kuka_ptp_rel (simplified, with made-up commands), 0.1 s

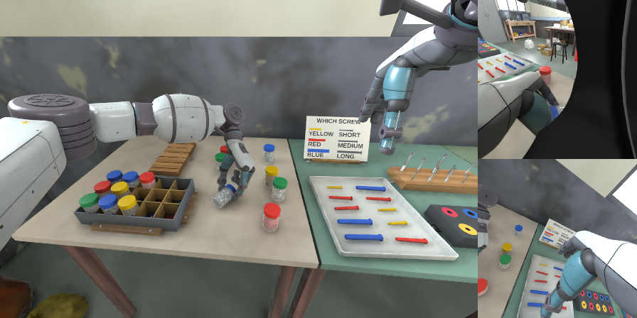R joints 138 47 -72 121 75 -97 70, 670 -116 305, 0 0 -100, 100 0 0, 119, tips 21 -14 152, 30 130 154, 6 130 155. L joints -53 139 77 79 138 -96 -66, 678 204 35, -49 20 -85, 38 92 -1, 21, tips 21 -28 153, 22 -86 155, 9 -54 83. Torso joints 288. Camera 261 28 457, 79 27 -55, 32 -95 0

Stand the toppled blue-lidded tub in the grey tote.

R: PTP_REL {A1 -0.03, A2 0.02, A3 -0.01, A4 -0.05, A5 -0.02, A6 0.04, A7 -0.05}
L: PTP_REL {A1 0.54, A2 -2.08, A3 0.56, A4 2.59, A5 -0.70, A6 3.54, A7 0.62}
L: GRIP(6.7)
